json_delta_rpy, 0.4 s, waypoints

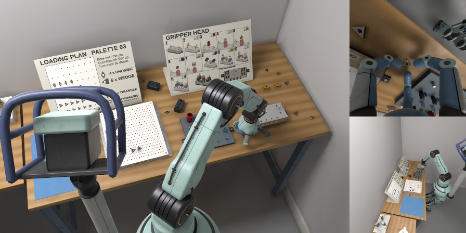R 268 -435 9, 0 -1 -100, -2 100 -1, 26, tips 0 -21 133, 19 11 133, -18 10 133. Base. Camera -429 115 1409, 53 -17 -83, -31 -95 -1

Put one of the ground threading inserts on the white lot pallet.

{"arm": {"position": {"x": 1.0, "y": -0.2, "z": -5.8}, "grip": 0.12, "thumb": {"thumb_x": 0.0, "thumb_y": 5.0, "thumb_z": 0.0}, "index": {"index_x": -4.0, "index_y": -3.0, "index_z": 0.0}, "middle": {"middle_x": 4.0, "middle_y": -3.0, "middle_z": 0.0}}}
